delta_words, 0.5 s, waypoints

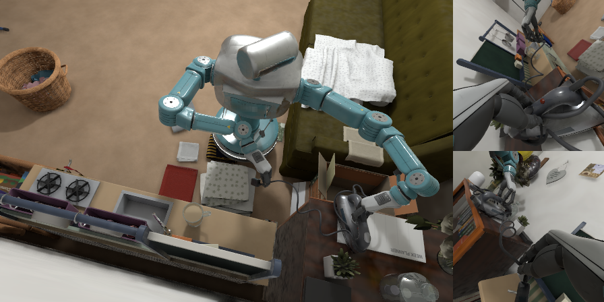R 203 972 368, 23 86 -45, 39 -51 -77, 1, tips 17 37 126, 23 53 127, 5 52 124. L 537 923 229, 4 96 -27, 99 0 14, 26, tips 20 -30 127, 23 -69 129, 4 -73 125. Camera 1798, 5 89 46, 100 -5 0

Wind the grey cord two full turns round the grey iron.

R left 71 down 16 away 21 tipaway 5 cw 6 tipleft 3 close 1t502534485i496476489m500496497 L right 1 tipaway 2 ccw 32 tipleft 1 close 15t506479494i499505499m500510497
